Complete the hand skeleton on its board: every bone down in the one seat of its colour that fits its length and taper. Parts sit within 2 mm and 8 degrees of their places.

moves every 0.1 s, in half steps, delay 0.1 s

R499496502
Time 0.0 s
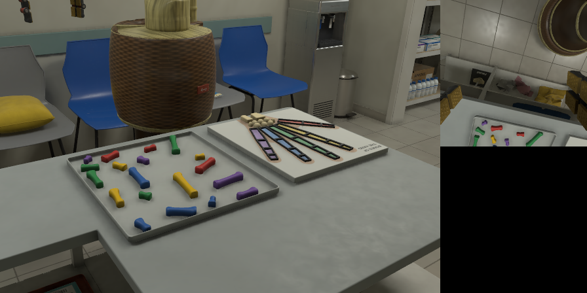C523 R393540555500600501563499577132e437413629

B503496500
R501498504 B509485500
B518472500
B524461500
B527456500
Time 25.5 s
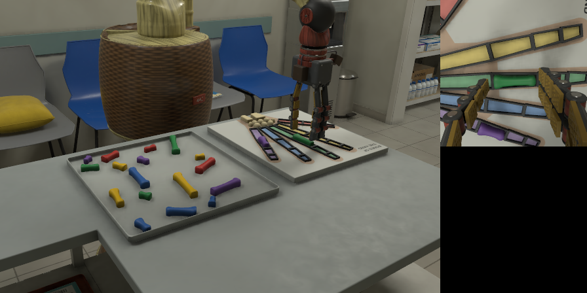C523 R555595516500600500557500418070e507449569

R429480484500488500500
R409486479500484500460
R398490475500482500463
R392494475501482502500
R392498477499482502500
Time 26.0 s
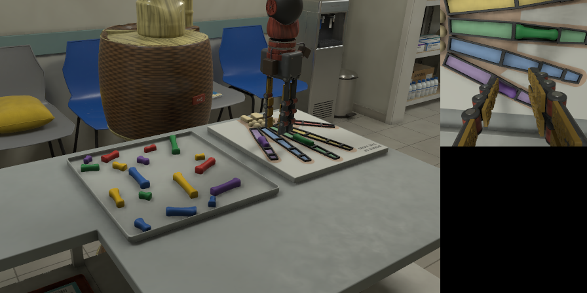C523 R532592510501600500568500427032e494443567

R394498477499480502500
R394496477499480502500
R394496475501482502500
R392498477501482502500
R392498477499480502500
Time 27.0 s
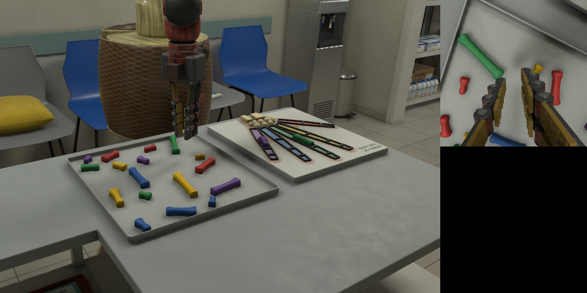C523 R479593498501600500588499453022e467440560

R394496477501482502500
R394498477499482502500
R394502477499482502500
R394506477499480502500
R396512476499480502500
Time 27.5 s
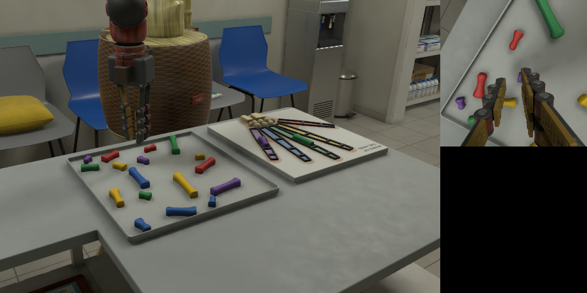C523 R448593491501600500596499471022e449442556

R401518479499482502500
R412520482499486502500
R428520486499488502500
R452516490499492502500
R472510495499494502500
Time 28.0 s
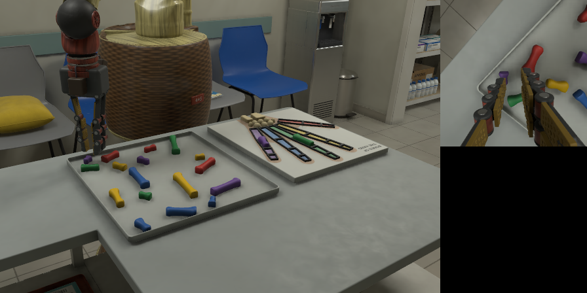C523 R428599487501600500599499483022e439447552

R487504499
hold
hold
hold
hold
hold
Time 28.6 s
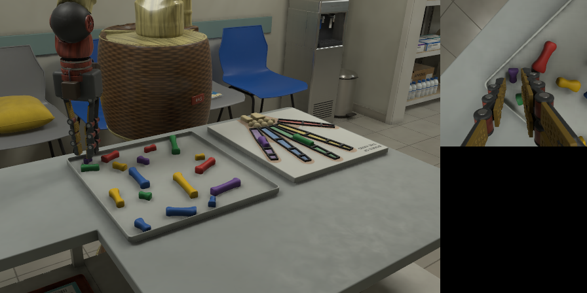C523 R426600486500600500599500485022e437449551

R503494503
hold
hold
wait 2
R499508504
R499518504
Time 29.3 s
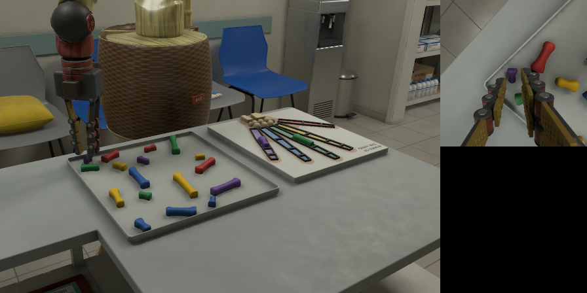C523 R426600486500600500599500485022e437449551

R499520504
R500514500500500500500
hold
R501500504
R499496504
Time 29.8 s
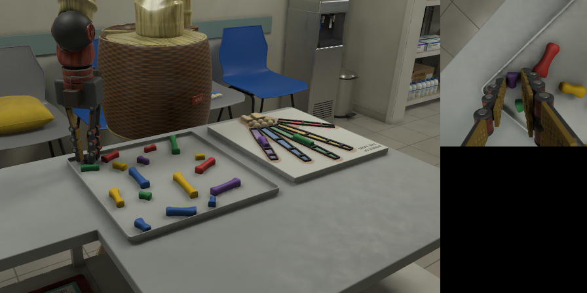C523 R426604486500600500599500485022e437452549

R499496504500500500478
hold
hold
hold
hold
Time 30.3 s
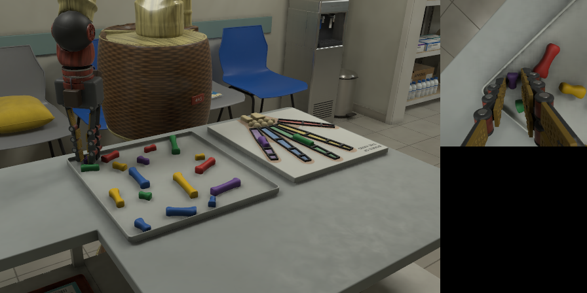C523 R426604486500600500599500485018e437452549

hold
hold
hold
hold
hold
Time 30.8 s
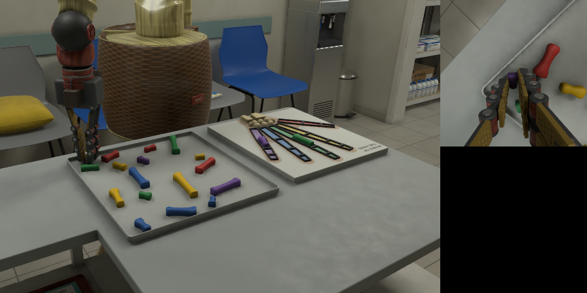C523 R426604486500600500599500485013e437452549

hold
hold
R501478502
R502460501
R511448503
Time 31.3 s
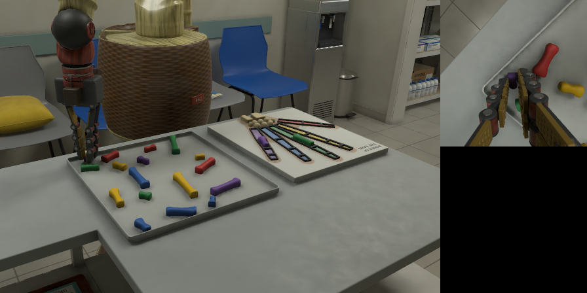C523 R426602486500600500599500485013e437451549

R526452505500498500500
R553460504500494500500
R578470504500492500500
R599482507500492500500
R610490510499490498500
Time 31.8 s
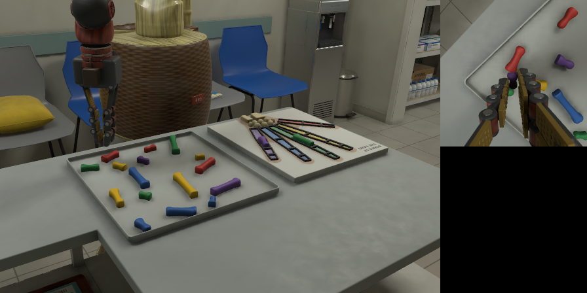C523 R442592487499600500599501490013e447443555

R615494511501490498500
R616496508501490498500
R616496508499490498500
R616496508499490498500
R616496508499490498500
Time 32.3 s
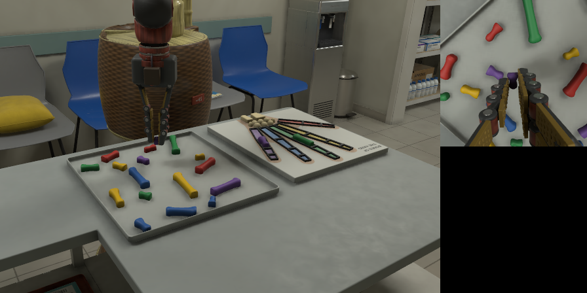C523 R473592488499600500600501499013e463443555

R616496508499490498500
R617498510499490498500
R616496508499490498500
R616500508501490498500
R617504510501490498500
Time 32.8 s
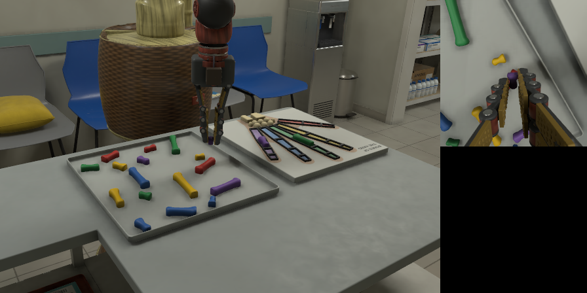C523 R503592490499600500600501508013e479446556

R614508509499490498500
R610510508499490498500
R595512508499490496500
R578512506499492496500
R551508505
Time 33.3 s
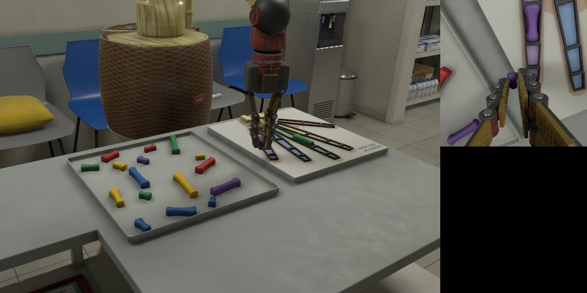C523 R530596491499600500599500517013e494453556

R530504504499498498500
R514500505
hold
hold
hold
hold
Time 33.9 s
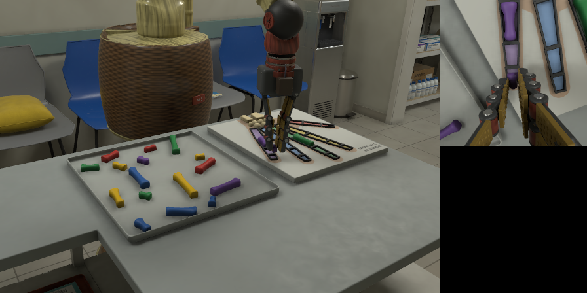C523 R534597491500600500598500518013e496454556

R499504502
R499512502
R499516502
R501514502
R501508502
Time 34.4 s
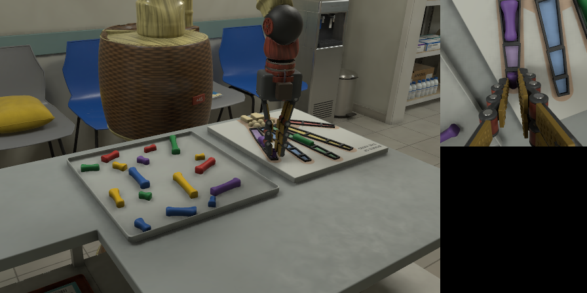C523 R534601491500600500598500518013e497456554

R499504502500500500510
R499498502500500500508
hold
hold
hold
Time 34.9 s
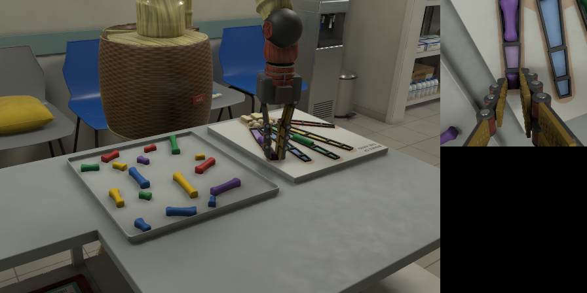C523 R534601491500600500598500518021e497457554

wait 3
R499484502
R499470502498500501506
R490460503498496501500
R476462502500492500500
R451470501500486500500
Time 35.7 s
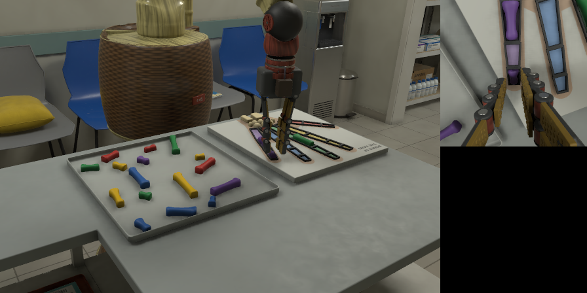C523 R534597491500600500598500519021e496454556

R429480498500480500500
R410488497500474500500
R398492496501470502500
R394494497501468502500
R394496497501466502500
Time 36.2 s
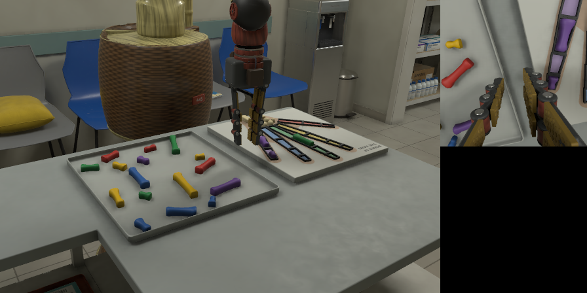C523 R511593490500600500592500540027e482446556

R396496497501466502500
R394498499501468502500
R394500497499468502500
R394506497499468502500
R396512497499468502500
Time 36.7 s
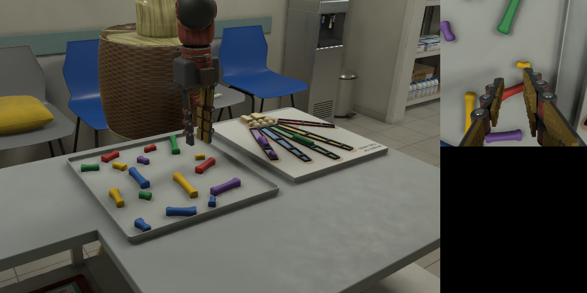C523 R484593489501600500575499566027e467444555

R400518498501470502500
R413522499501474502500
R429522498499478502500
R452516500499484502500
R471510501
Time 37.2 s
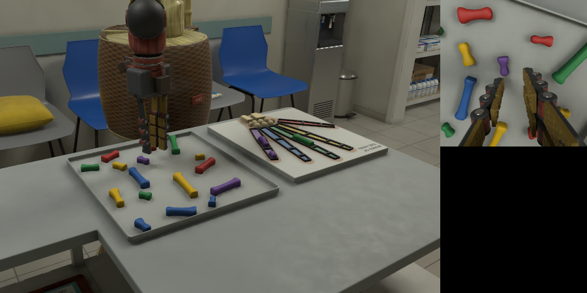C523 R461599488501600500557499582027e456447552

R486502502498496501500
Re500502485
hold
hold
R501506502
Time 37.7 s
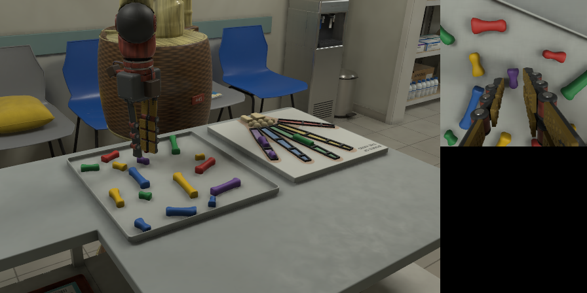C523 R458600488500600500555500584027e455447551

R499516502500502500500
R499520504
R499516502
hold
hold
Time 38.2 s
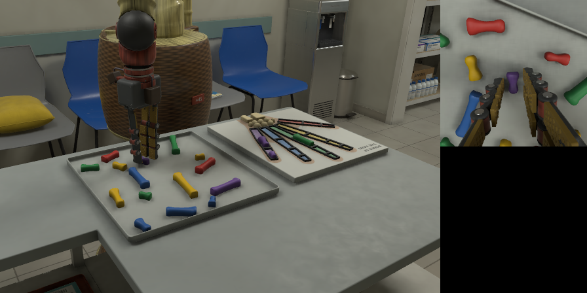C523 R458605488500600500556500583027e455450549

R501496504500500500473
hold
hold
R499496502
hold
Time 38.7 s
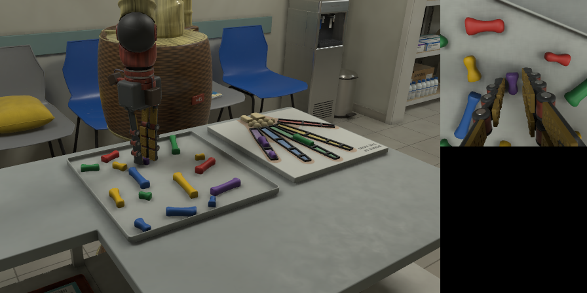C523 R458605488500600500556500583021e455450549

hold
hold
hold
hold
hold
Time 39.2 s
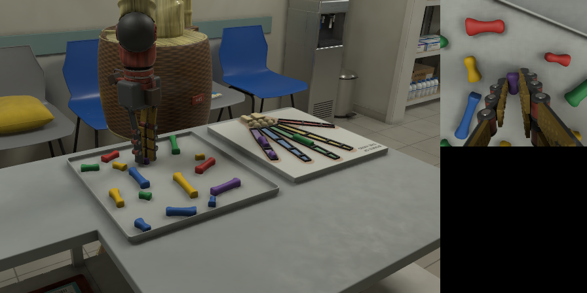C523 R458605488500600500556500583016e455450549

R501478502
R501460502
R511448503500504500500
R523452508500508500500
R548460510500514500500
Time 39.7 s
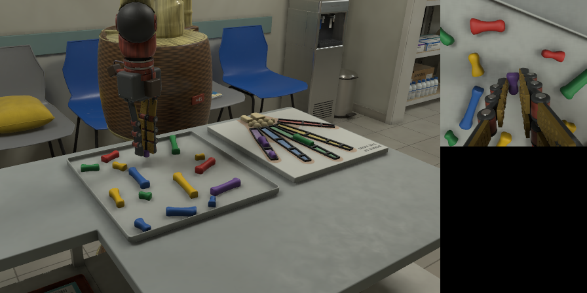C523 R460597488500600500557500582016e457444553

R570472514500520500500
R589482516500526500500
R598488519502530499500
R603494520501530498500
R603496520499530498500
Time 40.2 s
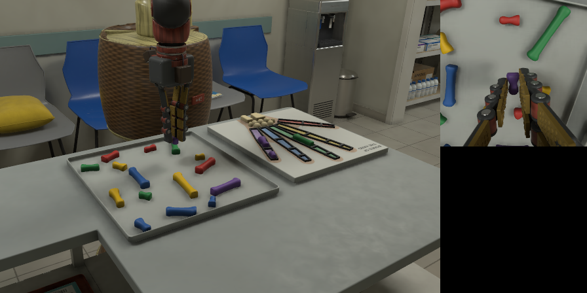C523 R481592492499600500574500568016e469442557

R603498520499532498500
R603498520499532498500
R603500520499530498500
R603502520499530498500
R601506521501530498500
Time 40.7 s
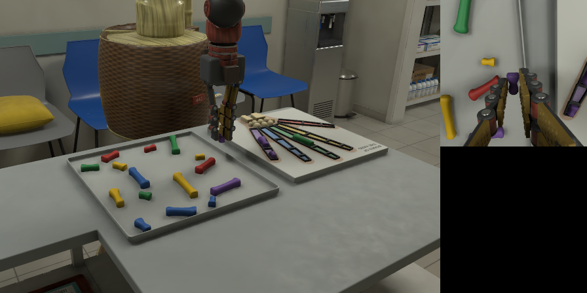C523 R508593496499600500590501544016e484444559

R596510520501530496500
R585512517499526496500
R568512515499522498500
R546508510499514498500
R527504507499508498500
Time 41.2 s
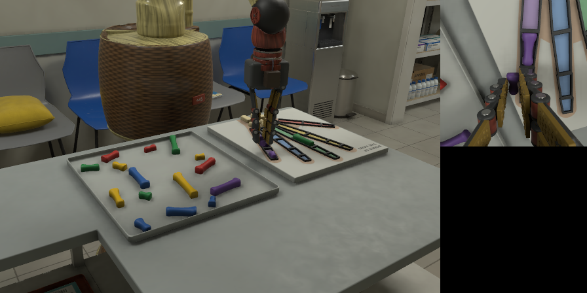C523 R530596499499600500598501522016e495449560

R512500505499504498500
R503498503
hold
hold
hold
R499506502
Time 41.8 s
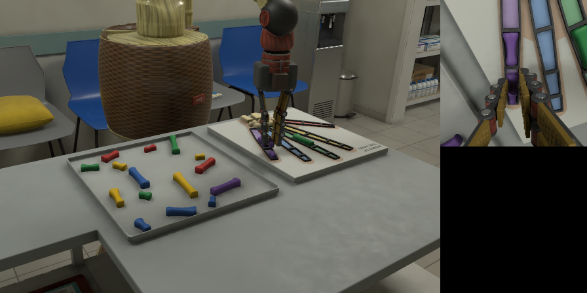C523 R533597500500600500598500519016e496450560

R497514503
R497516503
R498512501
R499508502
R499504502500500500510
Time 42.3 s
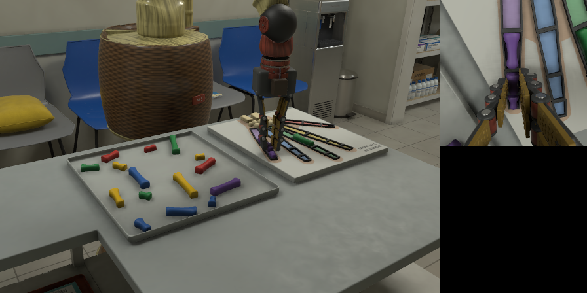C523 R533601500500600500598500520016e496452558

R501500502500500500505
hold
hold
hold
hold
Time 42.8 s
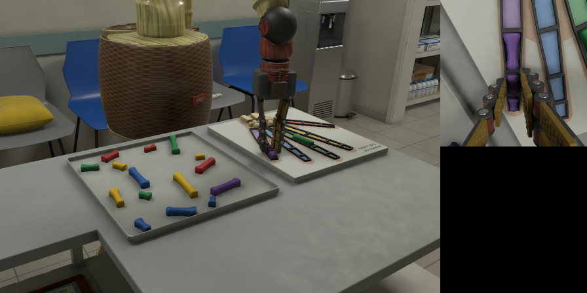C523 R533602500500600500598500520021e497453558

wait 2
R499484502
R499470502500500500504
R497462497498492499500
R492464492500482500500
R482470480500468500500
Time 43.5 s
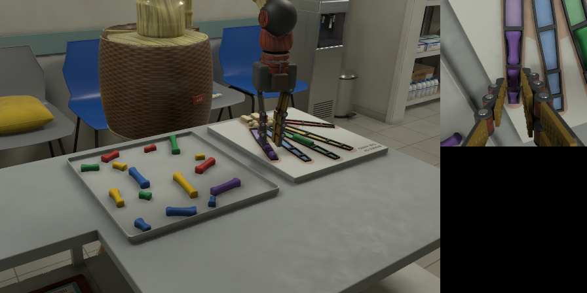C523 R532596499500600500597500526023e495449560

R479478466500452500500
R472486458500438500500
R469492452501432502500
R468494451498428501500
R467496453498426501500
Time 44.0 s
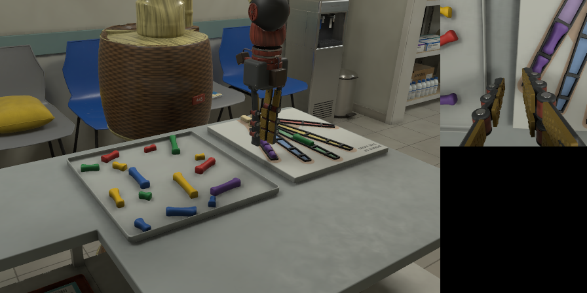C523 R526593489500600501574499567025e491450556

R467496453498426501500
R467496453498426501500
R468496451498426501500
R468498451498428501500
R469502452499428502500
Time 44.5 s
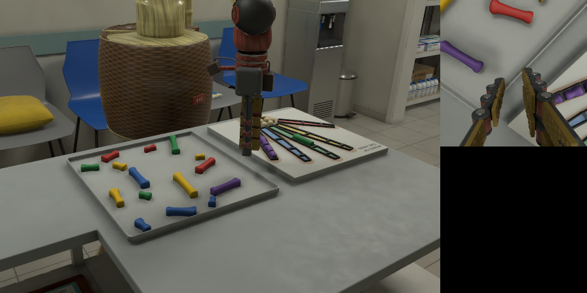C523 R516593474501600501509499600025e485455548

R469506452499426502500
R469512452498426501500
R469516454498430501500
R473518462498440501500
R478520471498452501500
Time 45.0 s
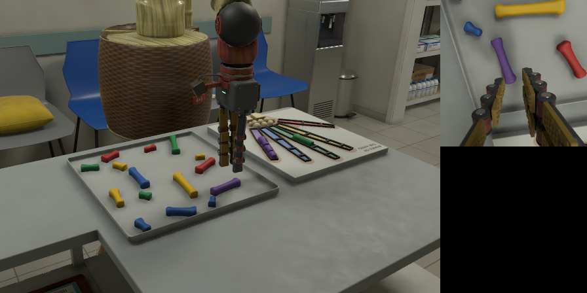C523 R508597461500600501448499585025e482464540

R485516481498466501500
R491508488498480499500
R495502497498490499500
hold
hold
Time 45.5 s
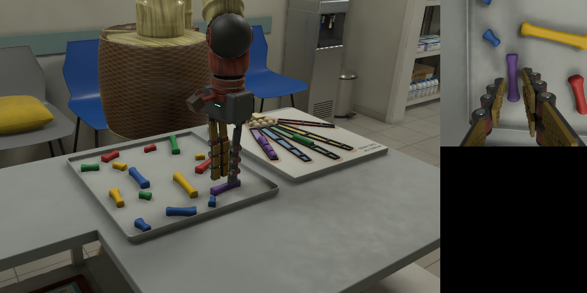C523 R506600458500600500433500575025e481467538

hold
R500506500500502500500
R498516499
R498518501500502500500
R499512502
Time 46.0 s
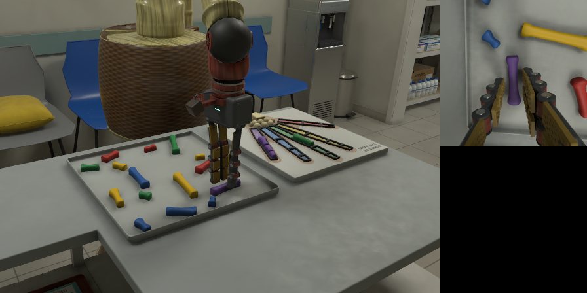C523 R506603458500600500434500575025e481469537

R501504504
hold
R501496502
R499496502500500500475
hold
hold
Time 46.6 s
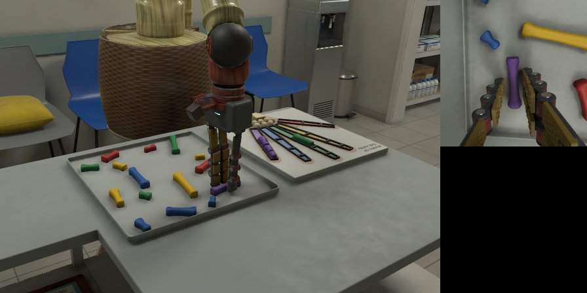C523 R506604458500600500434500575025e481470537

hold
hold
hold
hold
hold
